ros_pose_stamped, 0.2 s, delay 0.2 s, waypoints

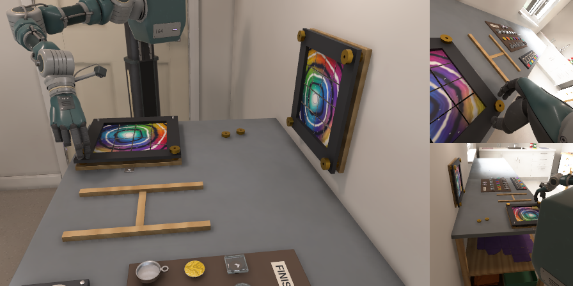R 535 -542 52, 0 0 -100, 97 -24 0, 47, tips 15 16 124, 24 78 125, 6 78 125, -10 41 63, -22 40 56. Base. Camera 1305 -776 452, -66 59 -46, 66 75 2
pose: {position: {x: 0.5347, y: -0.5424, z: 0.0521}, orientation: {x: 0.786, y: 0.618, z: 0.002, w: 0.002}}
gripper: {position: 0.0466}
thumb: {thumb_x: 0.0147, thumb_y: 0.0162, thumb_z: 0.1244}
index: {index_x: 0.0237, index_y: 0.0776, index_z: 0.1253}
middle: {middle_x: 0.0062, middle_y: 0.0780, middle_z: 0.1251}
ring: {ring_x: -0.0103, ring_y: 0.0409, ring_z: 0.0631}
little: {little_x: -0.0220, little_y: 0.0402, little_z: 0.0562}
base: {forward: 0.0000, left: 0.0000, turn_left: 0.000}

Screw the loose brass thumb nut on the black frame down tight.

pose: {position: {x: 0.5402, y: -0.5436, z: 0.0517}, orientation: {x: 0.786, y: 0.618, z: 0.000, w: 0.002}}
thumb: {thumb_x: 0.0148, thumb_y: 0.0159, thumb_z: 0.1244}
index: {index_x: 0.0237, index_y: 0.0779, index_z: 0.1253}
middle: {middle_x: 0.0062, middle_y: 0.0785, middle_z: 0.1252}
ring: {ring_x: -0.0103, ring_y: 0.0407, ring_z: 0.0645}
little: {little_x: -0.0216, little_y: 0.0397, little_z: 0.0579}
base: {forward: 0.0001, left: 0.0000, turn_left: 0.000}
